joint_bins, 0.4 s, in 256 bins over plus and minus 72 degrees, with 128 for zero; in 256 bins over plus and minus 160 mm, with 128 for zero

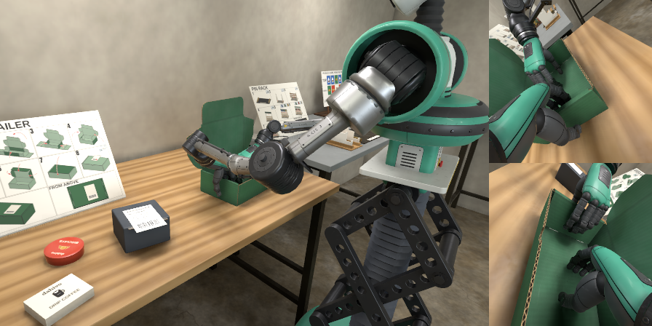R joints 43 23 -59 73 -112 50 142, 501 -12 798, 2 2 -100, 37 93 3, 46, tips 15 18 124, 21 79 125, 4 79 125, -12 79 121, -28 82 110. L joints 35 26 -32 68 77 -78 -79, 489 146 816, -1 -6 -100, 0 100 -6, 40, tips 15 -26 124, 21 -81 125, 4 -80 126, -13 -79 122, -27 -72 109. Torso joints 332. Base. Camera -142 920 1308, 54 -76 -36, -80 -60 6

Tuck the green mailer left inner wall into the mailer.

128 128 128 128 128 128 128 134 128 126 128 128 128 128 128 128 128 128 128 128 128 128 128 129 128 128 126 128 128 127 92 127 126 128 128 128 128 128 128 128 128 128 127 128 128 128 128 128 128 128
